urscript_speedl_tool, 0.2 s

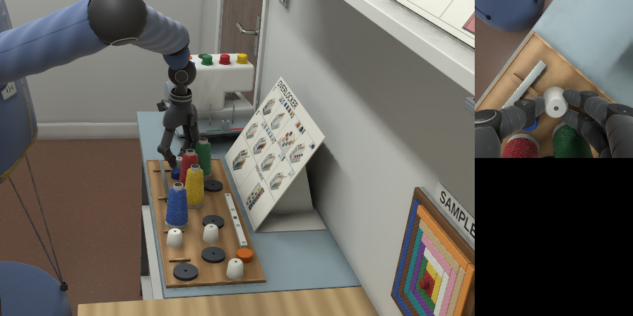R -104 865 1707, 0 100 0, 67 0 74, 20, tips 0 -22 175, 15 21 177, -15 21 177. Base. Camera 905, 3 45 89, 100 -8 0

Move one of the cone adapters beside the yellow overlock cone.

speedl(in_tool([-0.001, 0.000, -0.021, 0.00, 0.00, 0.00]), a=5)
rq_move(246)
set_thumb([0.000, -0.011, 0.003])
set_index([0.000, 0.010, 0.004])
set_middle([0.000, 0.010, 0.002])
set_base([0.000, 0.000, 0.00])
